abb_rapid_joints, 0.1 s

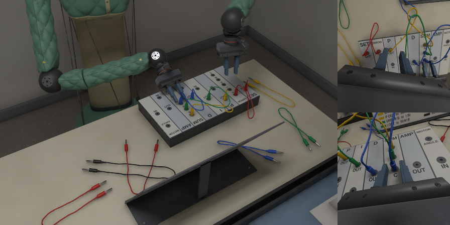R joints 34 5 -75 105 -18 -76 62, 635 298 885, 81 31 -49, 35 -94 0, 29. L joints 96 79 -106 117 76 -69 41, 682 499 1033, 26 0 -97, 0 -100 0, 29. Torso joints 776. Camera 1775 8 1938, -70 15 -70, 21 98 0
T_ROB_R: MoveAbsJ [34.1,4.9,-75.2,104.6,-17.6,-75.6,62.0], vmax, fine, tool0;
T_ROB_R: g_MoveTo 29.5;
T_ROB_L: MoveAbsJ [95.9,78.8,-106.3,116.8,75.7,-68.6,41.2], vmax, fine, tool0;
T_ROB_L: g_MoveTo 28.6;
Set_torso [775.7];

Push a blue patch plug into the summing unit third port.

T_ROB_R: MoveAbsJ [34.1,4.9,-75.3,104.5,-17.7,-75.7,62.0], vmax, fine, tool0;
T_ROB_L: MoveAbsJ [95.9,78.8,-106.3,116.7,75.7,-68.5,41.1], vmax, fine, tool0;
